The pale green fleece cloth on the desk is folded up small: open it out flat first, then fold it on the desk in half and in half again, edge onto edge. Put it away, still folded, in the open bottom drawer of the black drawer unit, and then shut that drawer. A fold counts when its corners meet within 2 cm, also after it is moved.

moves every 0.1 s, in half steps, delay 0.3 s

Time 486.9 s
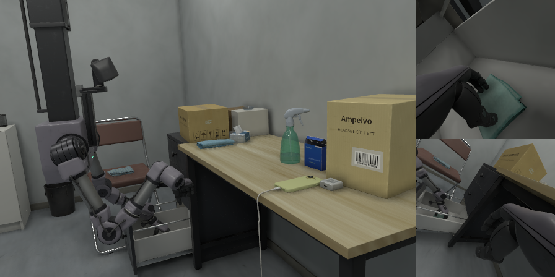C511 R460635595505595531515469594036t515522624i523572625m505572625r487573622l466573609e393644545 L412750711500600500400500510056t515489624i524418625m505418625r486418621l465418609e340647681

L485452489
L477448483
L477454483
L481464484
L491482491
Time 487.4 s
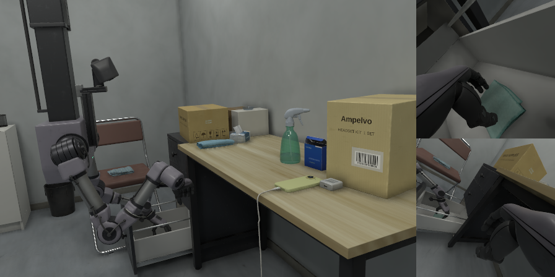C511 R460635595505595531515469594036t515522624i523572625m505572625r487573622l466573609e393644545 L410740710500600500400500510056t515489624i524418625m505418625r486418621l465418609e330647680

hold
hold
L502500501
L504498497498498499500
L524494487498486499500
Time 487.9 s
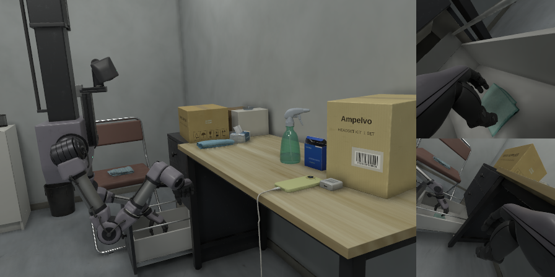C511 R460635595505595531515469594036t515522624i523572625m505572625r487573622l466573609e393644545 L406734707500600500400500510056t515489624i524418625m505418625r486418621l465418609e320646679

L549488476500474500500
L565484471501468498500
L563484470501470498500
L540488481500480500500
hold
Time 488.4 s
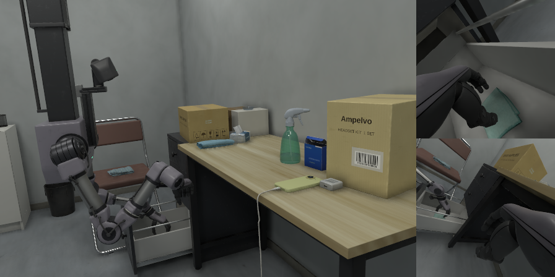C511 R459635596505595531515469594036t515522624i523572625m505572625r487573622l466573609e393644546 L413732704500600500400500497056t515489624i524418625m505418625r486418621l465418609e323648674

hold
hold
hold
hold
L504502497
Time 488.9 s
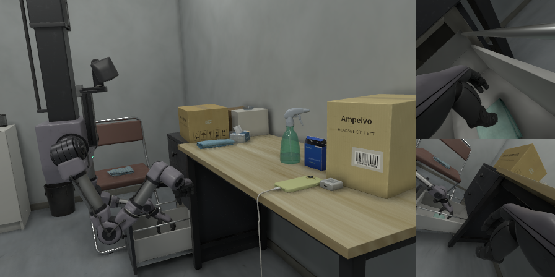C511 R460635596505595531515469594036t515522624i523572625m505572625r487573622l466573609e393644545 L419730701500600500401500485056t515489624i524418625m505418625r486418621l465418609e329649668

L501502498
hold
hold
hold
hold
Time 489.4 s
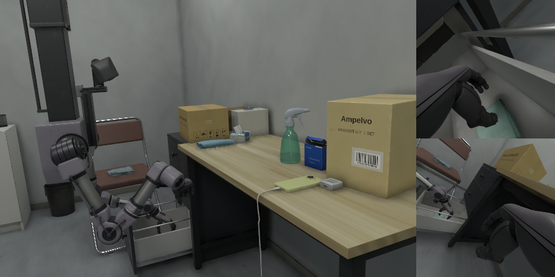C511 R460635595505595531515469594036t515522624i523572625m505572625r487573622l466573609e393644545 L420731701500600500401500486056t515489624i524418625m505418625r486418621l465418609e329649667

L489512515501504498500t500495500i500504500m500503500r500503500l501503500
L473526529501508498500t501496500i500501500m500501500r500504500l501504500
L456540548501512498500t501491500i500504500m500502500
L449548558502514496500t500498500m500502500
L453552553502512496500t500497500i500502500m500501500
L467548538499508497500t500502500m500503500
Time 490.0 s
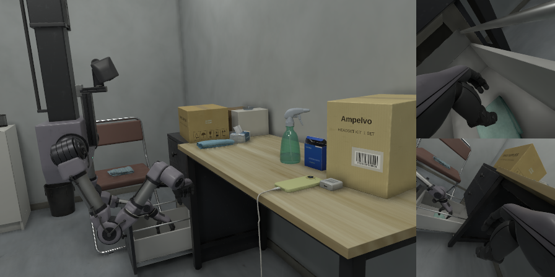C511 R460634595505595531515469594036t515522624i523572625m505572625r487573622l466573609e393644545 L417733703501600500401501488051t515486624i523420625m505419625r486420621l465420609e328649670

L483540518m500502500
L495532506500502500500
L500530500t500501500
L498530499
L498524499
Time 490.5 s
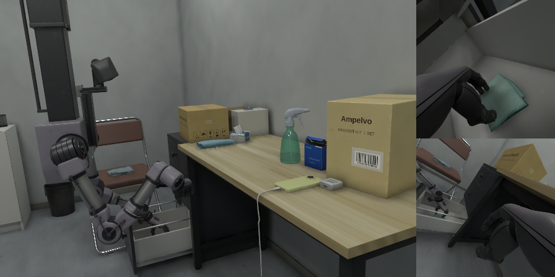C511 R460635596505595531515469594036t515522624i523572625m505572625r487573622l466573609e393644545 L407746715504600500400504497046t515483624i523422625m505422625r486422621l465421609e329647681

L500518500
hold
hold
Li500499501m500498501
hold
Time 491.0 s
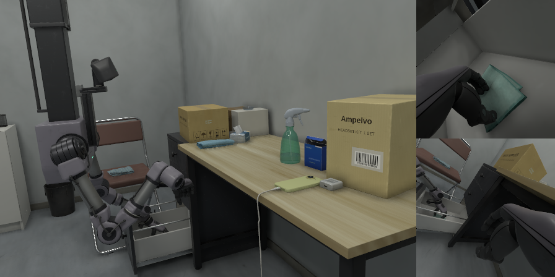C511 R460635595505595531515469594036t515522624i523572625m505572625r487573622l466573609e393644546 L407752715504600500400504498046t515484624i523423625m505423625r486422621l465421609e336646682

Lm500497501
Lr500500501
Li500498500
L494512499500502496500m500497501
L492514498500504491500t500499500i500501500m500500501r500502500l500501500
L494512499t500495500i500504500m500504500r500505500l501505500
L496512498500502500500r501506499
Li500505500m500504500r501506500l501505500
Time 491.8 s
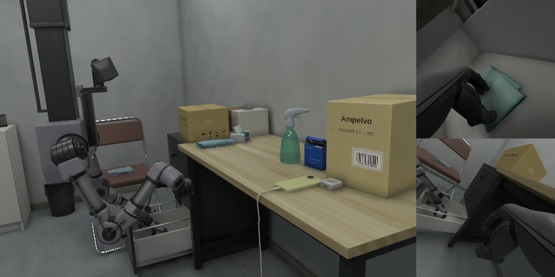C511 R460635595505595531515469594036t515522624i523572625m505572625r487573622l466573609e393644545 L407752715506600500400506498046t515484624i523423625m505423625r486422622l465421609e336646683

L495510497t500496500i500504500m500504501r501506500l501505500
L495510497i500504500m500504501l501505500
Lt500496500i500504500r501506500l501505500
L493512497t500496500i500504500m500505500r501506500l501505500
L493512497t500495500i500504500r501506500l501505500
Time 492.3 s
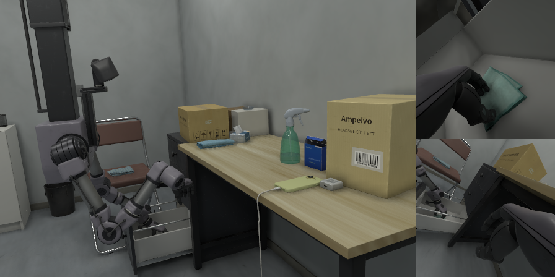C511 R460635595505595531515469594036t515522624i523572625m505572625r487573622l466573609e393644545 L408752715510600500400510500039t515481624i523426625m505427625r487429622l467428609e337646684

L493512497i500504500m500504500r501506499l501505500
Lt500495500i500504500m500504500r501507499l501505500
L491512496t500495500m500504501r501507499l501505500
L491512496t500495500i500504500l501505500
L491512496t500494500m500504501r501506500l501505500
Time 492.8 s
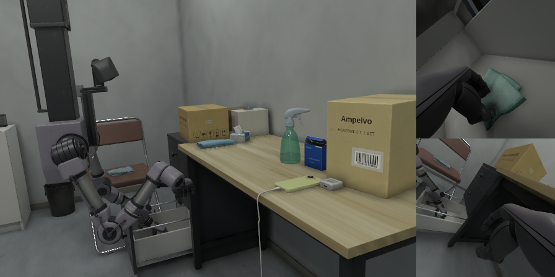C511 R460634596505595531515469594036t515522624i523572625m505572625r487573622l466573609e393644545 L409752715510600500400510500032t515478624i522431625m505432625r488436622l468435609e338646685

L491512496t500493499i500504500m500499500r501506500l501505500
Lt500498499m500499500r501506499l501506500
Li500504500r501508499l501506500
Lt500496500i500501500r500501499l500499500
Lt501490498i500503499m500500501r499495499l498492500
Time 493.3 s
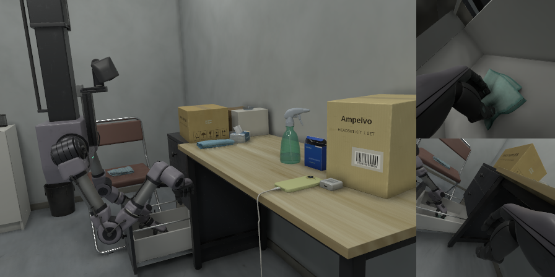C511 R460634596505595531515469594036t515522624i523572625m505572625r487573622l466573609e393644545 L410752715510600500400510500025t515475625i522434625m505436625r488443623l470443609e339646685

Lt501484497i500505498m500501500
Lt502483496i499507498m500502500
hold
Lt501489497m500503500
hold
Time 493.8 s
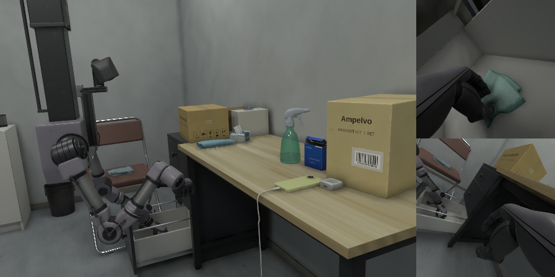C511 R460634596505595531515469594036t515522624i523572625m505572625r487573622l466573609e393644545 L410753715510600500400510500022t515471624i522434625m505435624r488441622l469441610e339646685

hold
L485510495
L481512493
L482512492
L484510492m500504499
L484510492r500501500
hold
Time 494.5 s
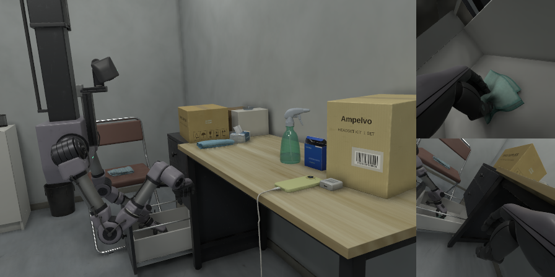C511 R460634596505595531515469594036t515522624i523572625m505572625r487573622l466573609e393644545 L410752715510599500401510500016t516465623i522435625m505434625r488439622l469439610e338646684

L486508493
L487506494
L487500494
L489490495498500504500
L493478497i500506499l500501500
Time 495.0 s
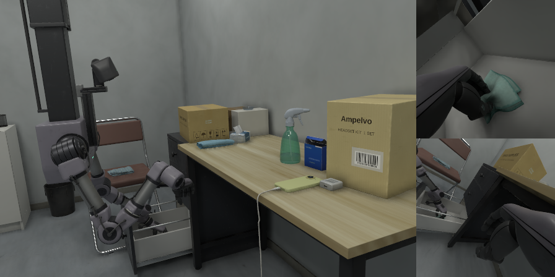C511 R460634596505595531515469594036t515522624i523572625m505572625r487573622l466573609e393644545 L409752715510600501400510500016t516465623i522435625m505434625r488439622l469439610e337646684

L496468498m500504499
L500464500t501492498r500501500
L502462501i500505499m500504500
L504462500r500502500l500501500
L508462502t501491497i500506498m500504499
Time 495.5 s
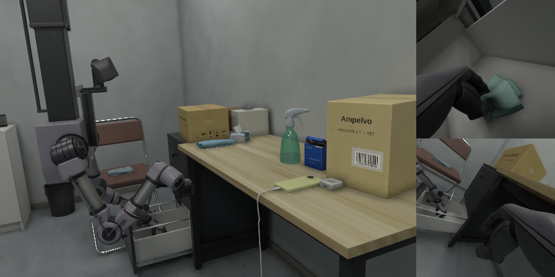C511 R460635595505595531515469594036t515522624i523572625m505572625r487573622l466573609e393644545 L407748714508600500400508500013t516464623i522438625m505436624r488440622l469439610e331646683

L519460502500500504500m500505498r500502500l500502500
L530458503500500509500t501490497i499506498
L540458503500498509500m500504499r500502499
L545462503500498509500
L539468503501500507500
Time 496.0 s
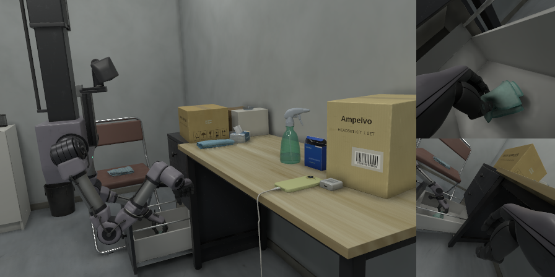C511 R460635595505595531515469594036t515522624i523572625m505572625r487573622l466573609e393644545 L409738715507600500400507500011t516464623i522439624m505437625r488441622l469440610e324646682

L528476502499502506500r500501500
L514488502500500504500m500504499
L505496503
L500500500500500500500
Li499506499
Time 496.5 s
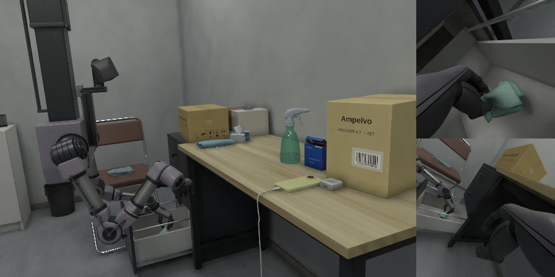C511 R460634595505595531515469594036t515522624i523572625m505572625r487573622l466573609e393644546 L419728715499600500400499499011t516464623i522439624m505437625r488442622l470441610e330646682

Ll500501500
hold
Lt501489496i499507498m500505498r500502500
hold
L497500501
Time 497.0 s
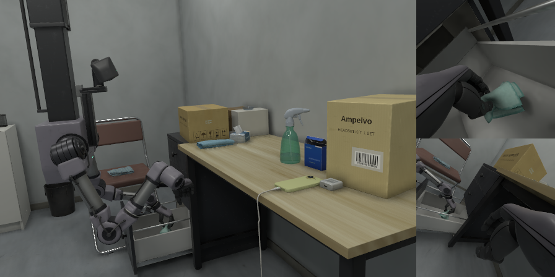C511 R460635595505595531515469594036t515522624i523572625m505572625r487573622l466573609e393644546 L419728716499600500400499499011t516464623i522439625m505438625r488442622l470442610e331646682

hold
L499500502
hold
hold
hold
L497478496
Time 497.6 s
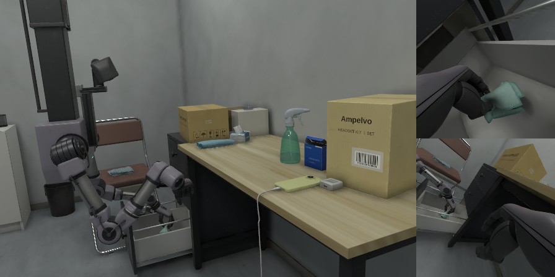C511 R460635595505595531515469594036t515522624i523572625m505572625r487573622l466573609e393644545 L419728716499600500400499499011t516464623i522440625m505438625r488443622l470442610e330646682

L496452494
L493426492501498498500
L491410491499498497500
L492400489499498497500
L492400489499498497500
L494398489
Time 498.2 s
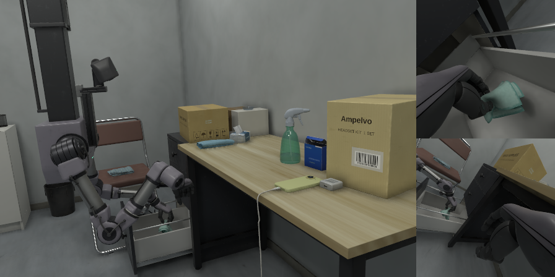C511 R460635595505595531515469594036t515522624i523572625m505572625r487573622l466573609e393644545 L418719715499600500400499499011t516464623i522440625m505438625r488443622l470442610e325646683

L495398487499498497500
L497402483
L499402478499498497500
L505404471499496497500
L509408467499494497500
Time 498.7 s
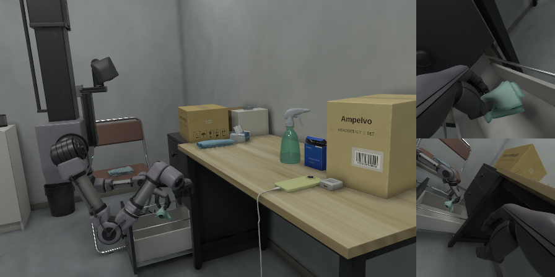C511 R460635595505595531515469594036t515522624i523572625m505572625r487573622l466573609e393644545 L416692712502600500400502497010t516464623i522440625m505438625r488443622l470442610e313641690

L515414458499492497500
L522414448499492497500
L528420440501490498500
L531428437501490498500
L528442445499492497500
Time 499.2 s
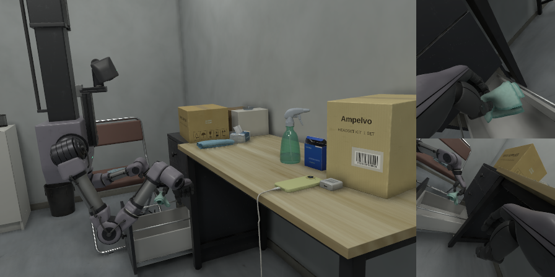C511 R460635596505595531515469594036t515522624i523572625m505572625r487573622l466573609e393644545 L418667704505600500400505492010t515464623i522440625m505438625r488443622l470442610e314640691

L521454459501494498500
L510474483
L502494496t501489497
L498502504499500502500
hold
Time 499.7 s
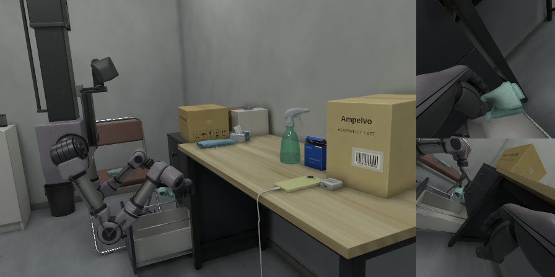C511 R460634595505595531515469594036t515522624i523572625m505572625r487573622l466573609e393644546 L425649690508600501402508484010t515464623i522440625m505438625r488443622l470442610e337650662

Lt502488496l500501500
Lr500502499
L501500498
hold
B499499499
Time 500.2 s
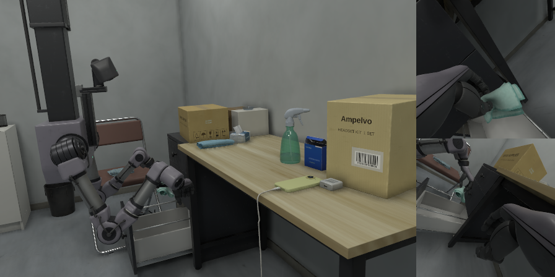C511 R460635596505595531515469594036t515522624i523572625m505572625r487573622l466573609e393644546 L425649690507600501402507484010t515464624i522440625m505438625r488443622l470443610e339650661

B496493496
B492483491
B486471485
B480461479
B475453475
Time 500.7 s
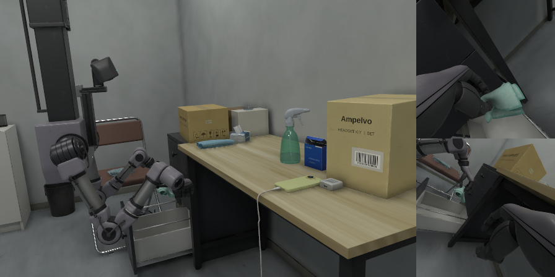C511 R460635595505595531515469594036t515522624i523572625m505572625r487573622l466573609e392644544 L425648689507600501401507485010t515464623i522440625m505438625r488443622l470443610e339650659

B471447472
B469444470
B468441468
B469442468
B470444469
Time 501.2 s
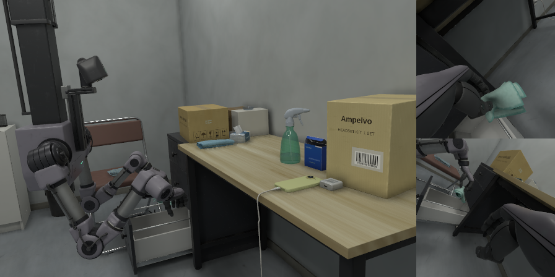C511 R453634562508595530522469592036t515522624i523572625m505572625r487573622l466573609e381644518 L425649658507600500401507492010t515464623i522440625m505438625r488443622l470443610e337650637

B472448472
B476455476
B480463480
B485472485
B491482490
